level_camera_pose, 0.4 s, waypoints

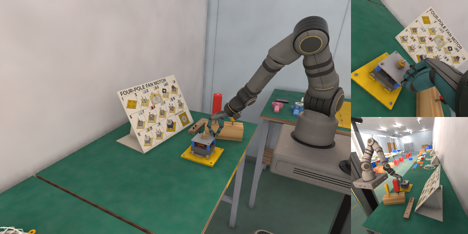R 179 474 920, -4 100 -1, -88 -4 48, 7, tips 13 30 105, 20 49 106, 6 49 105. Base. Camera 577, 0 40 92, 100 -1 0
R545619480496600499412496548007t500500500i500500500m500500500 B500500500

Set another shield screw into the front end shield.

R545618480496600499412496548000t500504499i500497499m499499500
